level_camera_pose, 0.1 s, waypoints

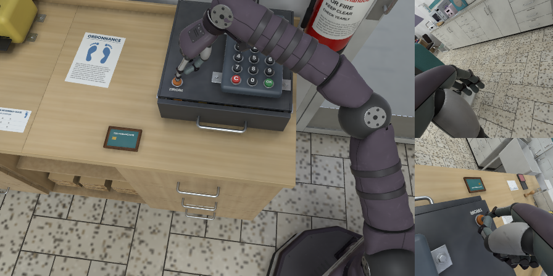R -15 706 536, 4 97 24, -91 13 -38, 0, tips 34 88 106, 30 118 140, 5 31 67, -8 29 61, -22 31 56. L 90 632 -413, 0 100 0, 79 0 61, 114, tips 15 24 137, 21 -109 141, 4 -109 140, -13 -110 136, -28 -111 118. Camera 820, 1 92 40, 100 -1 0
R496676384504597524409513462000t500500500i500500500m500500500r500500500l500500500 L522658147500600500579500561114t500500500i500500500m500500500r500500500l500500500

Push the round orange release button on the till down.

R496677384504597524409513461000m500499501l500499500 L523658147500600500579500561114
